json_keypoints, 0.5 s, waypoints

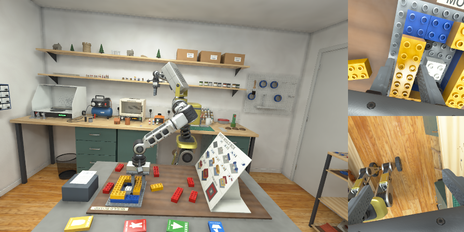R 297 -358 1283, 0 0 -100, 0 -100 0, 110. L 258 596 873, 0 0 -100, 100 3 0, 38. Base. Camera 117 1319 1379, -2 -98 -18, -100 1 7
{"right": {"points": [297.0, -357.7, 1402.8, 297.0, -292.8, 1282.7, 297.1, -422.8, 1282.9]}, "left": {"points": [257.4, 596.1, 992.5, 286.3, 597.1, 872.6, 228.9, 595.4, 872.5]}, "base": [0.0, 0.0, 0.000]}

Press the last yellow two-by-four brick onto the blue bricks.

{"right": {"points": [296.9, -357.9, 1402.7, 296.9, -293.0, 1282.7, 297.0, -423.0, 1282.8]}, "left": {"points": [257.3, 595.9, 1012.4, 286.2, 596.6, 892.4, 228.8, 595.4, 892.4]}, "base": [0.0, -0.1, 0.000]}
